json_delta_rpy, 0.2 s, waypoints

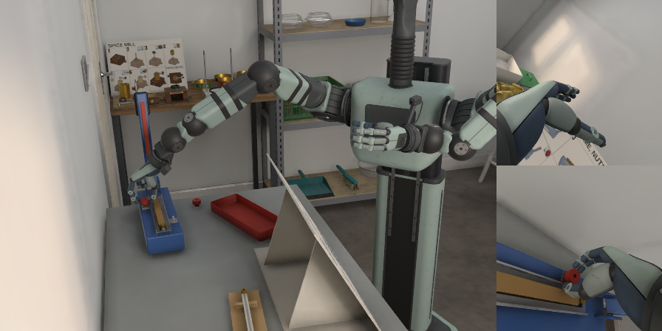R 569 -545 82, 0 -1 -100, 42 -91 1, 30, tips 14 17 104, 20 60 105, 5 60 105, -9 34 51. L 485 49 356, 37 -91 17, -92 -39 -10, 81, tips 13 10 103, 18 -89 104, 3 -89 105, -11 -90 102. Base. Camera 1606 509 755, -77 -52 -37, -54 84 -4

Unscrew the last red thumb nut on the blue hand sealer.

{"right": {"position": {"x": 0.5, "y": 1.0, "z": -0.8}, "rotation": {"roll": -0.3, "pitch": -0.2, "yaw": -23.2}, "grip": 0.37, "thumb": {"thumb_x": -0.4, "thumb_y": 0.3, "thumb_z": 0.2}, "index": {"index_x": 0.0, "index_y": 1.0, "index_z": 0.0}, "middle": {"middle_x": 0.0, "middle_y": 0.4, "middle_z": 0.0}, "ring": {"ring_x": 0.0, "ring_y": 0.0, "ring_z": 4.0}}, "left": {"position": {"x": 0.2, "y": -0.2, "z": -0.1}, "rotation": {"roll": 0.0, "pitch": -0.1, "yaw": 0.0}}, "base": {"forward": -0.1, "left": -0.2, "turn_left": 0.0}}
